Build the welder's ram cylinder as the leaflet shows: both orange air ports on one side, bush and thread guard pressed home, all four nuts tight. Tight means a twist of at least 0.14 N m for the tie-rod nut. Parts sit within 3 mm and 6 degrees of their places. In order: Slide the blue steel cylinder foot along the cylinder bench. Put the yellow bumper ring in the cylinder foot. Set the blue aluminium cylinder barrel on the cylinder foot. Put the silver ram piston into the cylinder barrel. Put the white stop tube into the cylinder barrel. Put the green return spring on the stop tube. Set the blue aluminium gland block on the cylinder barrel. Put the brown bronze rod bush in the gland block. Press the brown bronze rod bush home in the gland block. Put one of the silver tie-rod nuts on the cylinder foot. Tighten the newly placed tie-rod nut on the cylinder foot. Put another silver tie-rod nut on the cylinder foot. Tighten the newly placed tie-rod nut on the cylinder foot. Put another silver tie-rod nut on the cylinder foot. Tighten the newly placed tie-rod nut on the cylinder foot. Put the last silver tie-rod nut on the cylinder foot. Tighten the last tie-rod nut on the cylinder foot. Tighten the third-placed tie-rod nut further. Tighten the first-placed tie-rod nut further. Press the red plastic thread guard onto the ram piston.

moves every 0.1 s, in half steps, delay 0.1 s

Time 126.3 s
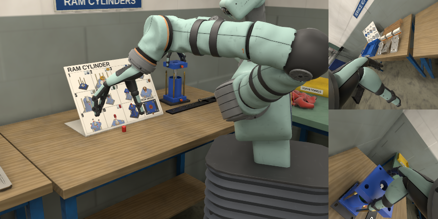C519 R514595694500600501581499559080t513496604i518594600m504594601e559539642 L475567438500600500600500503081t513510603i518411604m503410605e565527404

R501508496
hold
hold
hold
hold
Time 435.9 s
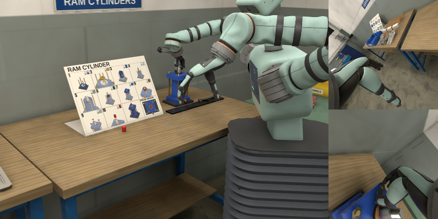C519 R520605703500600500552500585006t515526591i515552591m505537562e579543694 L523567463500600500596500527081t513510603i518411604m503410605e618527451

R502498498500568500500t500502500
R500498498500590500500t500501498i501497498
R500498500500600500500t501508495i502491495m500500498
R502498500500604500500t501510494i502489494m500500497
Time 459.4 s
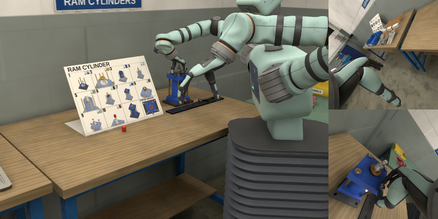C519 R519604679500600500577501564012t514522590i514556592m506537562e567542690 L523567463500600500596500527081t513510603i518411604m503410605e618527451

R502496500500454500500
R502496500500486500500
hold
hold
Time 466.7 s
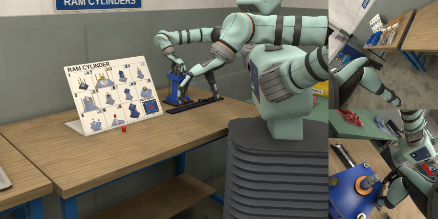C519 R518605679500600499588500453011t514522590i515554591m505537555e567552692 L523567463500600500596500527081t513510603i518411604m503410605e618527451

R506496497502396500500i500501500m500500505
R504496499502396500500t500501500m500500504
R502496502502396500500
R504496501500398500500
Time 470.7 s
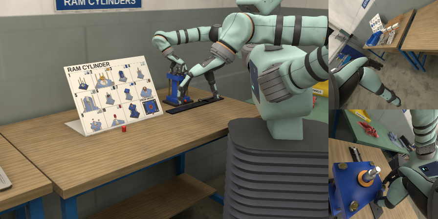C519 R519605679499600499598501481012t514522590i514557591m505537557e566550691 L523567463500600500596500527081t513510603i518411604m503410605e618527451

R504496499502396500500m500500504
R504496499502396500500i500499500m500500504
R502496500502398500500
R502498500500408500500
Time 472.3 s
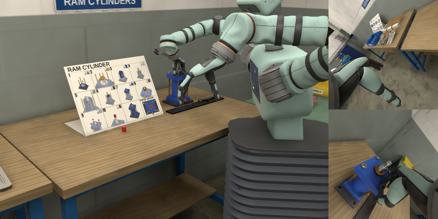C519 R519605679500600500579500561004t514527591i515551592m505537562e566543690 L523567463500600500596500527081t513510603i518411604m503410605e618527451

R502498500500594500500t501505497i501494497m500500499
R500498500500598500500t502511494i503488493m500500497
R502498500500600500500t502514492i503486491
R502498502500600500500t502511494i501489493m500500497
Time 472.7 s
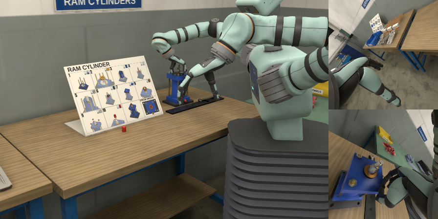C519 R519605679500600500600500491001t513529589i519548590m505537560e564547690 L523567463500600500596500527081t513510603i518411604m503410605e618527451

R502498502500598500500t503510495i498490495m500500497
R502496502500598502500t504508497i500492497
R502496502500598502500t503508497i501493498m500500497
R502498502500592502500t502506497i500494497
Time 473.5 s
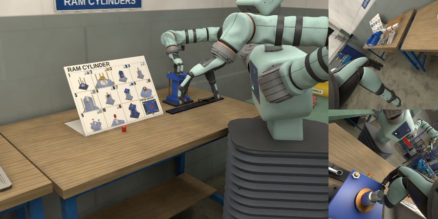C519 R518605679500600500534500406003t514527590i515549592m506537554e579554697 L523567463500600500596500527081t513510603i518411604m503410605e618527451

Ri500499499m500500501
Rt501501500i500499500
Rt500501500
R504498499500494500500t499500500i500501500m500500499
R504498499500464500500t500499500m500500499
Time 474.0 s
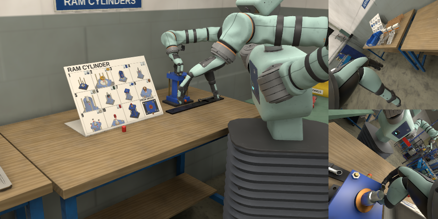C519 R518605679500600500535500406004t514527590i515550592m506537555e579554697 L523567463500600500596500527081t513510603i518411604m503410605e618527451

R502498500500432500500t500498500i500502500
R502498498500412500500t501497500i500503500
R502498498500400500500t500496500i499506500m500500501
R502496498502396500500i499506500m500500504
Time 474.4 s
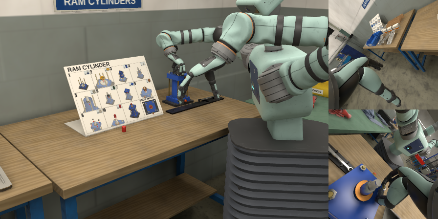C519 R519605679500600499578500438007t514524590i515552591m506537554e569553693 L523567463500600500596500527081t513510603i518411604m503410605e618527451

R504496497502396500500t500499500i499506500m500500505
R504496499502396500500m500500505
R504496499500396500500i500501500m500500504
R504498499500396500500i500499500m500500503
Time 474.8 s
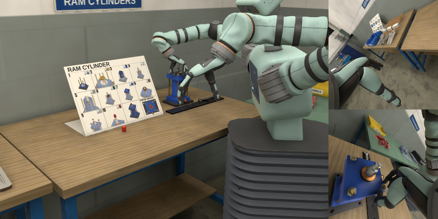C519 R519605679500600500599501512012t514523590i514558591m506537560e565546690 L523567463500600500596500527081t513510603i518411604m503410605e618527451

R502498502502398500500i500498500
R502496502502406500500
R502496500500422500500
R502498500500454500500m500500501
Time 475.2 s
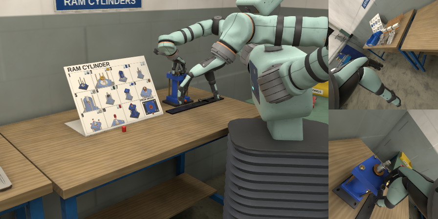C519 R519605679500600500565500576011t514523590i514557591m506537562e569541690 L523567463500600500596500527081t513510603i518411604m503410605e618527451

hold
hold
R502498500500496500500t500502500i500498500
R502496500500490500500t500504500i500495500
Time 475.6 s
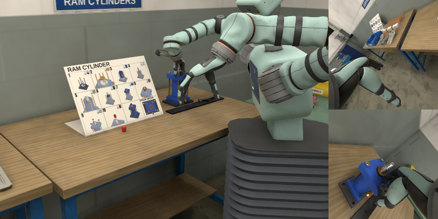C519 R519605679500600500554500584011t514523590i514556591m506537563e570541691 L523567463500600500596500527081t513510603i518411604m503410605e618527451

Rt500504500
R504498499500504500500i500495500
R502498500500536500500t500502500i500497500
R500498500500570500500t500502500
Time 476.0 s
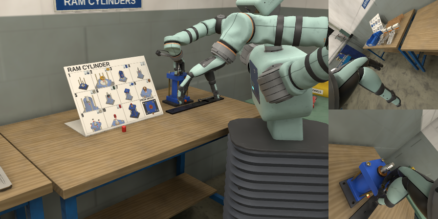C519 R519605679500600500555500584005t514526590i515551592m506537563e569541690 L523567463500600500596500527081t513510603i518411604m503410605e618527451

R500498500500590500500t500501499i500497499
R502498500500600502500t501508496i502491495m500500498
R502498500500602502500t502514492i503485491m500500497
R502498500500602500500t502512493i502488492
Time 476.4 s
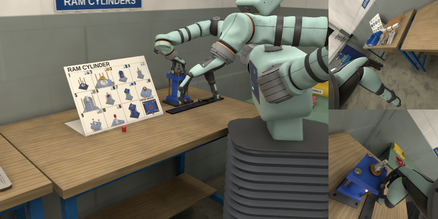C519 R519605679500600500596500528002t514528590i516549591m506537562e564546689 L523567463500600500596500527081t513510603i518411604m503410605e618527451

R502496500498604500500t503512494i502489494m500500497
R502496500500604500500t503510496i500491496m500500497
R502496502500602500500t503508497i498493497
R502498502500602502500t502507497i500494497m500500497
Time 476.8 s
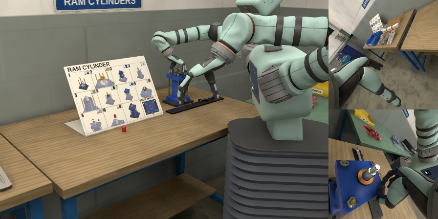C519 R518605679501600501587500451002t514528590i516548591m506537558e569553693 L523567463500600500596500527081t513510603i518411604m503410605e619527451

R502498502500596502500t502505498i501495498
R502496502498582502500t502503499i501497499m500500497
R502496502498548502500t501502499i500498499
Rt501501499i500498499m500501499
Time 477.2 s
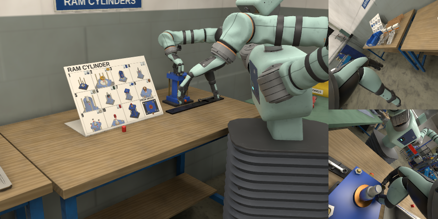C519 R518605679501600500539500408003t514527590i516549592m506537555e578555697 L523567463500600500596500527081t513510603i518411604m503410605e618527451

R502498500500502502500i500499499m500500501
Rt501501500m500500502
Rt501502499m500500503
Rt501504499i500496499m500500501
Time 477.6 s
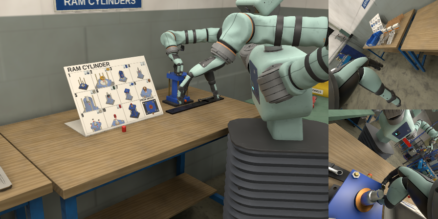C519 R518605679500600500536500407004t514527590i515549591m506537556e579555697 L523567463500600500596500527081t513510603i518411604m503410605e618527451

Rt502505498i501495498m500500499
Rt501502499i501498499m500500499
Rt500499500i500501500
R504498499500480500500t500498500
R504498499500446500500t500498500i500502500
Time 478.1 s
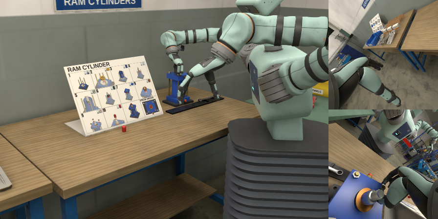C519 R518605679500600500538500408004t514526590i515550592m506537556e577555697 L523567463500600500596500527081t513510603i518411604m503410605e618527451

R502498498500420500500t500497500i500503500
R502498498500406500500t499497500i499503500
R502498498500398500500i499505500
R502496498500396500500t500498500
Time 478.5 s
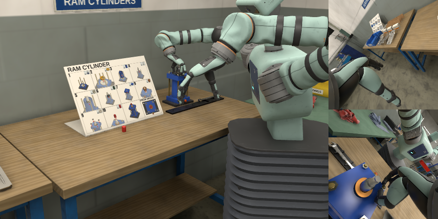C519 R519605679500600500585500447009t514523590i515552591m506537556e568553693 L523567463500600500596500527081t513510603i518411604m503410605e618527451

R504496499502396500500t500499500i499504500
R504496499502396500500m500500501
R504496499500396500500m500500502
R504498499500396500500m500500504
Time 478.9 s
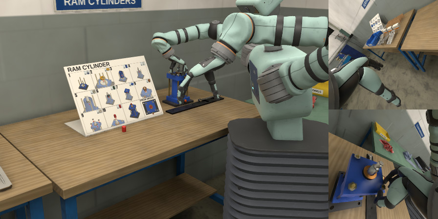C519 R519605679500600500597500524012t514522590i514557591m506537556e565545690 L523567463500600500596500527081t513510603i518411604m503410605e618527451

R502498502502402500500m500500505
R502496502500412500500i500499501
R502496500500436500500
R502498500500472500500m500500501
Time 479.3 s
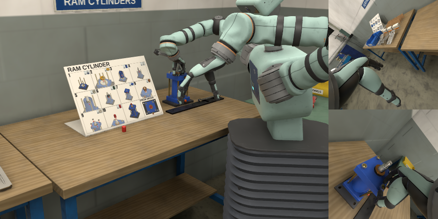C519 R519605679500600500558500581012t514522590i514557591m506537561e570542691 L523567463500600500596500527081t513510603i518411604m503410605e618527451

R502498500500494500500
hold
hold
R502498502500500502500t501504501i501495500m500500501
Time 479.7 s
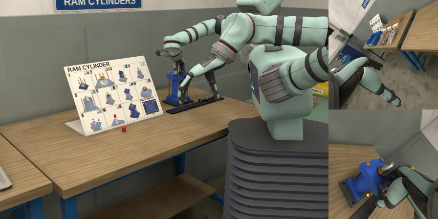C519 R519605679500600500552500585012t514522590i514556592m506537561e570542691 L523567463500600500596500527081t513510603i518411604m503410605e618527451

R502498502500498502500
Rt501504500i501495500
R502498500500506500500t500503500
R502498500500536500500
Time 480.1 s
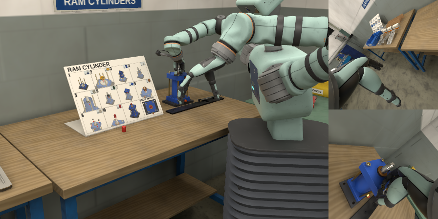C519 R519605679500600500552500585005t515526591i515551592m506537562e570542691 L523567463500600500596500527081t513510603i518411604m503410605e618527451

R502498498500570500500t500498500
R500498498500590500500t501505497i501493497m500500499
R500498500500600500500t501512493i502487492m500500497
R502498500500602500500t502515492i503485490
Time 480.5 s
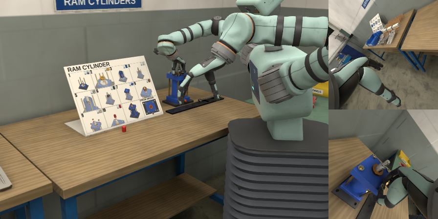C519 R519605679500600500589500545004t515527590i516550591m506537562e565545689 L523567463500600500596500527081t513510603i518411604m503410605e618527451

R502496498500602500500t502512494i502488493m500500497
R501496496500604500500t501510496i500490495m500500497
R501494494500604502500t500507497i501492497
R499494494500602502500t499505498i501494498m500500497
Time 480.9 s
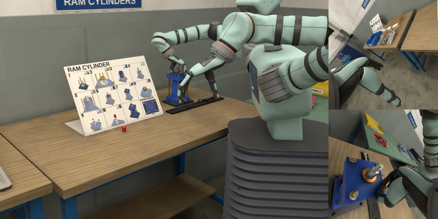C519 R519605680500600500594500467000t516530589i517546590m506537558e567552693 L523567464500600499596500527081t513510603i518411604m503410605e618527451

R499496494500600500500t499503499i499497499
R497496494500594500500t499501499i500498499m500500497
R497496496500582502500t499500500i500499500
R498496498500548502500t499500500i500499500m500501499
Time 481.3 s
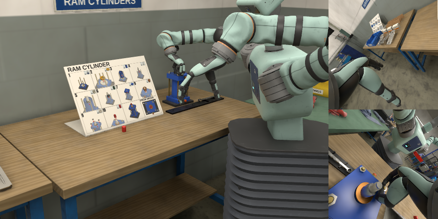C519 R519605679501600500548500412001t515528590i516547591m506537555e578556697 L524567463500600500596500527081t513510603i518411604m503410605e618527451

R498496498500516502500t499499500i500499500m500500501
R496498499m500500502
Rt499499500i500500499m500499503
Rm500500502
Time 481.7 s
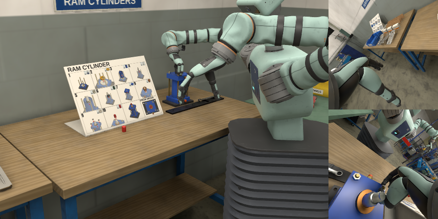C519 R519605679500600500534500406003t515527590i515548592m506537556e579556697 L523567463500600500596500527081t513510603i518411604m503410605e618527451

Rt500501500i500499500m500500499
R500498498500492500500t500501500i500499500
R502498498500462502500t500499500i500501500
R502498500500430502500t500498500
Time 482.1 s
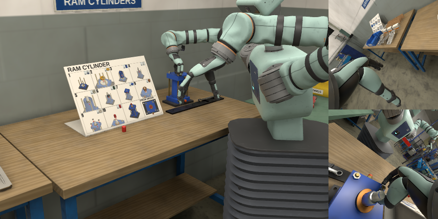C519 R519605679500600500539500408004t515526590i515549592m506537555e577556697 L523567463500600500596500527081t513510603i518411604m503410605e618527451

R500498498500410500500t500497500i500502500
R502498498502398500500t499495500i499507500m500500501
R504498497502394502500t499497500i499507500m500500504
R504496499502394502500i499507500m500500505
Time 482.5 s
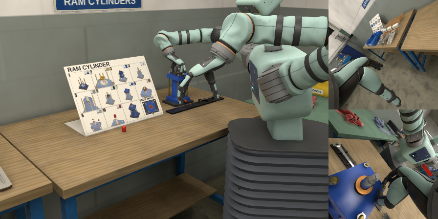C519 R518605679500600500589500454010t515522590i515553591m506537556e567553693 L523567463500600500596500527081t513510603i518411604m503410605e618527451

R504496499502394500500i499505500m500500505
R504498499502394500500t500501500i500502500e487456481
R502498502500394500500i500499500m499500502
R502496502500396500500i500498501
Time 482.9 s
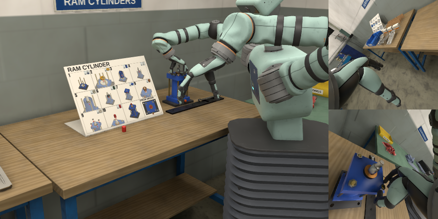C519 R519605679499600500595501531013t514522590i514558591m506537561e565544689 L523567463500600500596500527081t513510603i518411604m503410605e618527451

R502496502502406500500m500500501
R502498502502420500500m500500501
R502498500500452500500
hold
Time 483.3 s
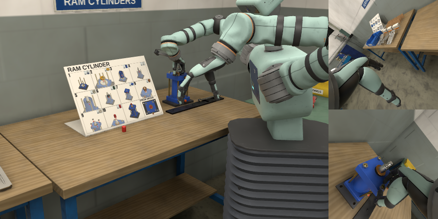C519 R519605679500600500556500583011t514523590i514556592m505536562e570541690 L523567463500600500596500527081t513510603i518411604m503410605e618527451

hold
R502498500
R502498500500504500500
R504498499500524500500
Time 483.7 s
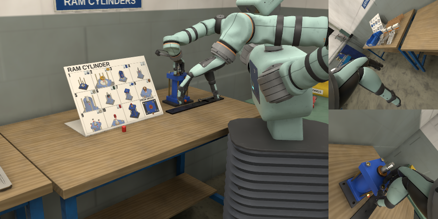C519 R519605679500600500554500584011t514523590i514557592m505536562e570541690 L523567463500600500596500527081t513510603i518411604m503410605e618527451

R504498497500548500500
R500498498500562500500
R500498500500568500500
R502498500500564500500
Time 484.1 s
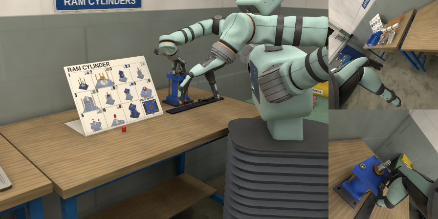C519 R519605679500600500581500558011t514523590i514556592m505536562e565543689 L523567463500600500596500527081t513510603i518411604m503410605e618527451

R502498500500556500500
R502498500500534500500
hold
hold
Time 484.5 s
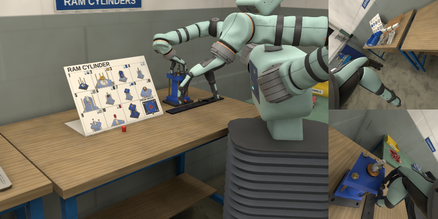C519 R519605679500600500596500528011t514523590i514556591m505536562e564545689 L523567463500600500596500527081t513510603i518411604m503410605e618527451

Rt500502500i500497500
Rt500504500i500495500
R502498500500502502500
R502498500500508502500t500503500i500496500
R502498500500536500500t500502500
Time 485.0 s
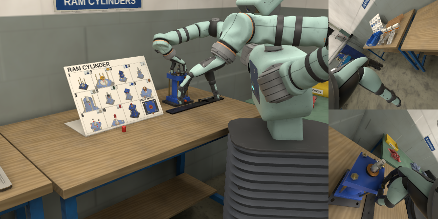C519 R519605679500600500596500526006t514526590i515552591m505536562e564545689 L523567463500600500596500527081t513510603i518411604m503410605e618527451

R502498500500568500500t501500500i500498500
R502498500500590500500t501502498i501496498m500500499
R502498502498600500500t501510495i502490494m500500497
R500498502498602500500t502515492i503486491
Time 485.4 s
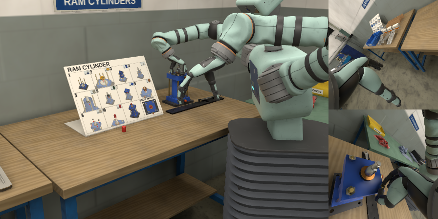C519 R518605678500600501596500472004t514526590i515550591m505536562e566551692 L523567463500600500596500527081t513510603i518411604m503410605e618527451

R503496504500602500500t502513493i502488493m500500497
R504496503500596502500t503512494i502488494m500500497
R504496503500584502500t504510496i501491496
R507494505498550502500t505508497i499493497m500500497
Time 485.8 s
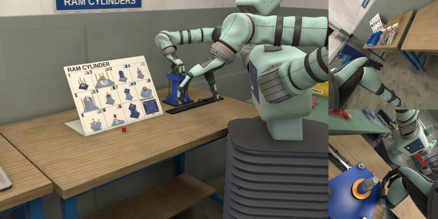C519 R518605678501600501552501415000t511529589i518547590m505536558e576555696 L523567463500600500596500527081t513510603i518411604m503410605e619527451

R507496505498518502500t505506498i499495498
Rt505504498i500497498m500500497
Rt505503499i500498499
Rt503502499i500498499
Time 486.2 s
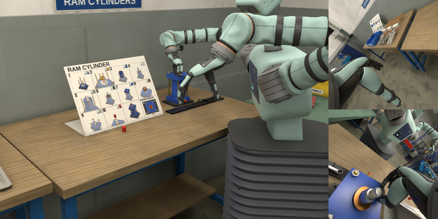C519 R518605679500600500539500408002t512528590i515548591m505537555e578555697 L523567463500600500596500527081t513510603i518411604m503410605e619527451

Rt500501500i500499500m500500501
R508498501500492500500t499500500i500499500
R508498501500464500500t499500500i500500499
R504498501500432502500t501499499i500501499
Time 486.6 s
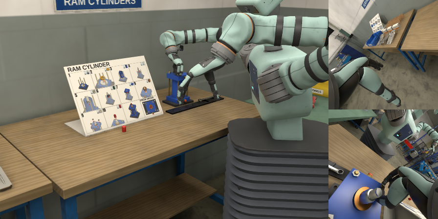C519 R518605679501600500544500410004t511526591i515549592m505536555e576555696 L523567463500600500596500527081t513510603i518411604m503410605e619527451

R502498500500410502500t501498499i500502499e447486479 Le496498499
R502498498500400500500t501495500i499506500m500500501
R502496498500396500500t502495500i499507500m500500504
R504496497502396500500t502498501i499505501m500500505
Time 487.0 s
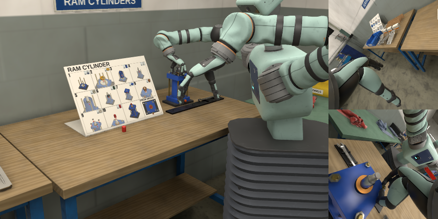C519 R519605679500600499591500458009t512523590i515553591m505536556e566551692 L523567463500600500596500527081t513510603i518411604m503410605e618527451

R504496497502394500500m500500505
R504496499502394500500
R502498502500396500500t501501500m500500502
R502498502500398500500
